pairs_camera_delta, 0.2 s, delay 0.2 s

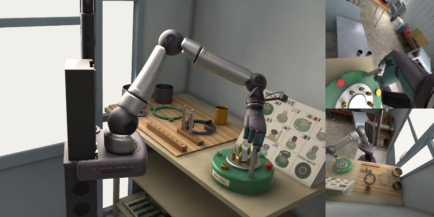R 338 141 1274, -6 93 37, -9 36 -93, 15, tips 15 25 124, 15 68 125, 6 43 67, -10 41 61, -21 40 55. Base. Camera 776, 6 -93 -37

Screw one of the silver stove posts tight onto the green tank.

position x=+0 y=+0 z=+2 rotation rx=+3.3 ry=-53.2 rz=-20.9 grip=-1 thumb thumb_x=+0 thumb_y=+1 thumb_z=+0 index index_x=+0 index_y=-1 index_z=+0 middle middle_x=+0 middle_y=+1 middle_z=+4 ring ring_x=+0 ring_y=+0 ring_z=+3 little little_x=+0 little_y=+0 little_z=+2 | base forward=+0 left=+0 turn_left=+0.0
